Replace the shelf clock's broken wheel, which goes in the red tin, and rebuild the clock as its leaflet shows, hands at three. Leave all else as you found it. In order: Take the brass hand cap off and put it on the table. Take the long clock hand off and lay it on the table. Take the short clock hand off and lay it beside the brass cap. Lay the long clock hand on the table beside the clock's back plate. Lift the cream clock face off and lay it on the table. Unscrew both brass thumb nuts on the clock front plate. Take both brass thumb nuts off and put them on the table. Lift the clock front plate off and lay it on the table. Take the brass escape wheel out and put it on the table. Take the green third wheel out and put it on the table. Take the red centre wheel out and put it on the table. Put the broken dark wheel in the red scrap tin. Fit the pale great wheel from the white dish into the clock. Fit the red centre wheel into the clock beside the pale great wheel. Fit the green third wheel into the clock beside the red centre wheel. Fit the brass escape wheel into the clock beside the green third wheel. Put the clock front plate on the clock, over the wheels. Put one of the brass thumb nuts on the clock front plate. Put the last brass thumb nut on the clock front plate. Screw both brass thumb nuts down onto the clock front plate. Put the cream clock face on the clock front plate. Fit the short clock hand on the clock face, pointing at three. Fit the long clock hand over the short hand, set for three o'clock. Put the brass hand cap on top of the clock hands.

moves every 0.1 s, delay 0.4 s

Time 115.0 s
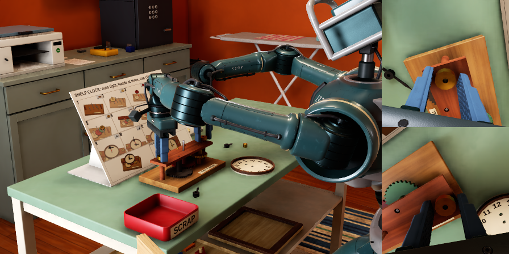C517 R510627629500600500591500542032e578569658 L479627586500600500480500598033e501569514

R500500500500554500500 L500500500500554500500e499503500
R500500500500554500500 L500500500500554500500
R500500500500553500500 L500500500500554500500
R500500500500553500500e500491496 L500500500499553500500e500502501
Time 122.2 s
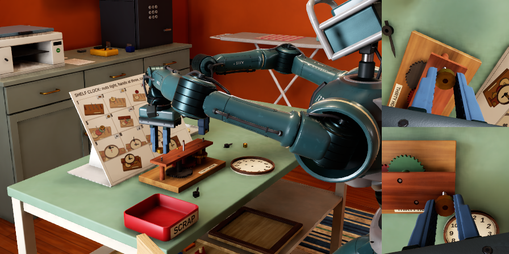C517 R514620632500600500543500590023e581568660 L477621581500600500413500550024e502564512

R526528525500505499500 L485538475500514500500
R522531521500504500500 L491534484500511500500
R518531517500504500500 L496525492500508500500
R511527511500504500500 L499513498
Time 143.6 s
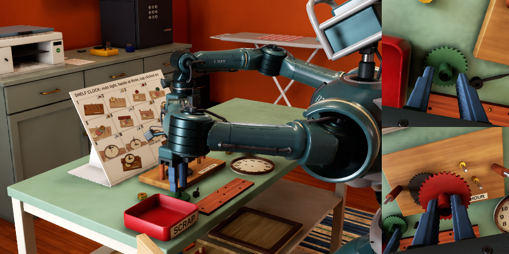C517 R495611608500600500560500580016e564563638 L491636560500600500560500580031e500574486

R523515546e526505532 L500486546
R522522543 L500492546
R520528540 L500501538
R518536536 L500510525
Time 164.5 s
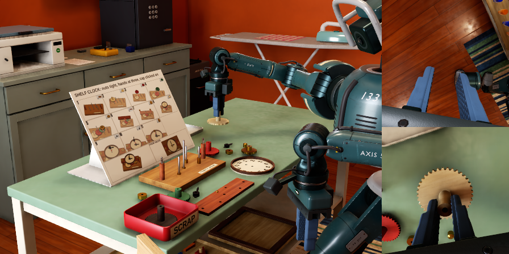C517 R526626692500600500563500578016e596593706 L557630473500600500485500599031e626577445

R492499495500498500500 B502504489
R491500494500498500500 B502504488
R490500494500497500500 B503504486
R490500494500497500500 B503504485
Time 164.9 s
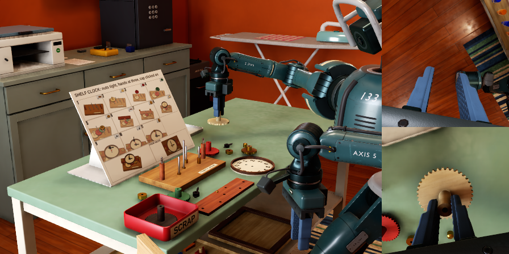C517 R526626692500600500563500578016e597592705 L554630474500600500487500599031e622577444

R489501493500497500500 B503505484
R489500493500496500500 B503506484
R488500493500496500500 B503506483
R487500492500497500500 B504505482
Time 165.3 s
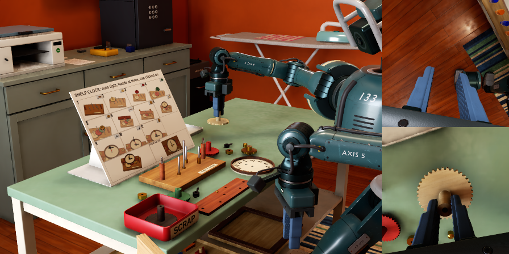C517 R526626692500600500563500578016e597590704 L549630475500600500491500600031e616577442

R487500492500497500500 B504506481
R486500492500496500500 B504506480
R486499491500495501500 B504506480
R486500491500496501500 B504507480
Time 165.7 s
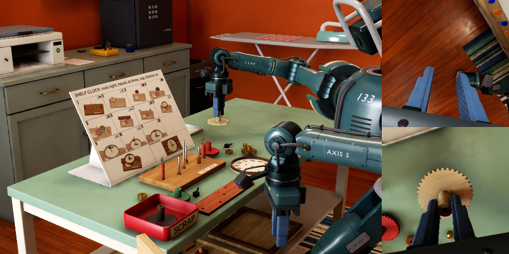C517 R526626692500600500562500578016e598588702 L543630477500600500496500600031e608577441

R485500491500496500500 B504507479
R485500490500495500500 B504507478
R484501491500495500500 B504507477
R484500491500496500500 B505507477
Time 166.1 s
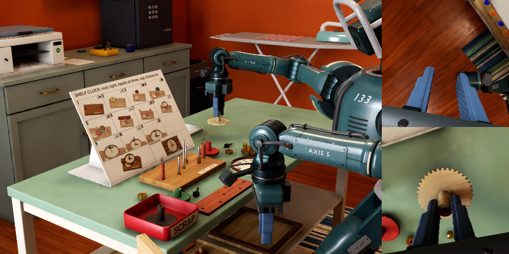C517 R526626692500600500562500578016e599586700 L536630480500600500503500600031e598577440

R484499490500496500500 B505507477
R483500489500495500500 B505508476
R483500489500495500500 B504508476
R483500490500495501500 B504508476
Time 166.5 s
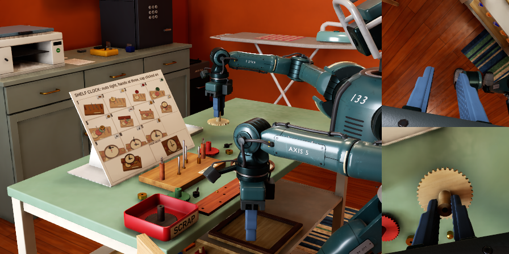C517 R526626692500600500562500578016e600584698 L529630484500600500509500600031e588577439

R483500490500495501500 B505507476
R483500490500495500500e485493495 B505507475
R483500489500495500500 B505508475
R483499489500495500500 B505508475
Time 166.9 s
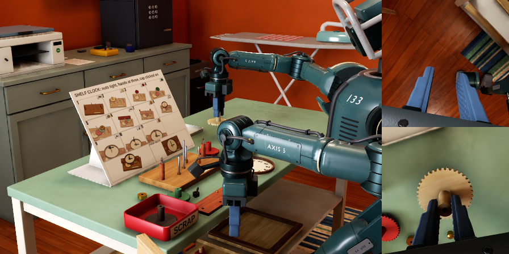C517 R526626692500600500563500578016e600582695 L521630488500600500517500599031e577577439

R483500489500495500500 B505508476
R483501490500496500500 B505508476
R484500490500495500500 B505508475
R483500490500495500500 B505507475
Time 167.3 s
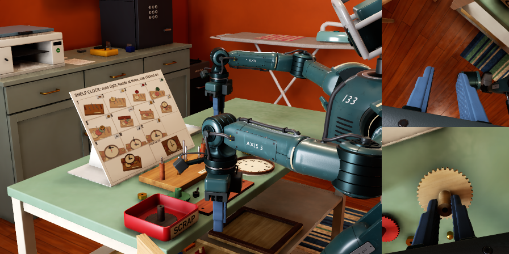C517 R526626692500600500562500578016e601579691 L513630494500600500525500597031e565576440

R483500490500495500500 B504507476
R483500490500495500500 B504507477
R484500490500496501500 B505508477
R484500490500496500500 B505507477
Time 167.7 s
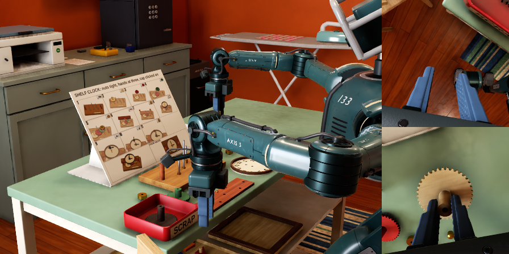C517 R526626692500600500563500578016e601578688 L505630500500600500532500595031e554576442

R484500491500495500500 B504507478
R485500491500495500500 B504507478
R486500491500496500500 B504507479
R486500491500496500500 B504506479
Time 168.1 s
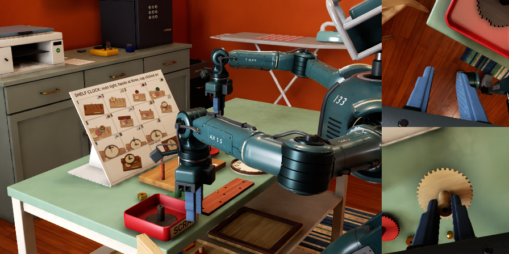C517 R526626692500600500563500578016e600578685 L499630506500600500539500592031e543576445

R486500491500496500500e487495494 B504506480
R487500492500496500500 B504506481
R487500492500497500500 B504506482
R487500492500497500500 B503506482
